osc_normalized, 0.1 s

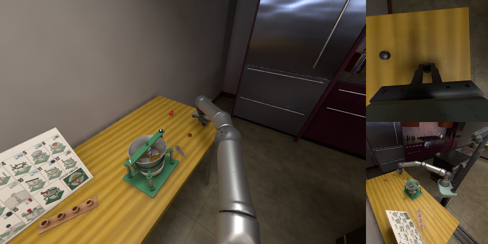R 797 -240 16, 23 -25 -94, -74 -68 0, 19. Base. Camera 15 127 703, 75 -21 -62, -26 -96 0

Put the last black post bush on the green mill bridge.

[0.000, 0.000, 0.038, 0.000, 0.000, 0.000, 1.00, 0.000, 0.000, 0.000]
